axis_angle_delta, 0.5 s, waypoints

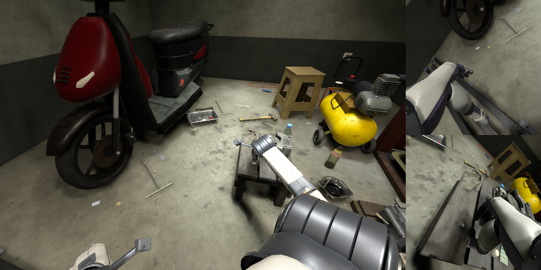R 381 -683 277, 4 -8 -100, 44 -90 9, 10, tips 17 29 106, 18 65 108, 6 44 75, -10 40 67, -21 39 59. L 382 11 347, 0 0 -100, -100 0 0, 96, tips 15 12 123, 21 -106 124, 4 -106 125, -13 -107 122, -28 -104 102. Base. Camera 113 -61 887, 58 -56 -59, -69 -72 0

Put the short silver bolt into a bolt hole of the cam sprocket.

right position: 1.2 -0.4 -4.2; rotation: 0.04 0.05 -1.00 3.5; gripper: 1.1; thumb: 0.0 -0.1 0.1; index: 0.0 0.0 0.0; middle: 0.0 0.0 0.0; ring: 0.0 0.0 0.0; little: 0.0 0.0 0.0
left position: 0.0 0.0 0.0
base: 0.0 0.0 0.0
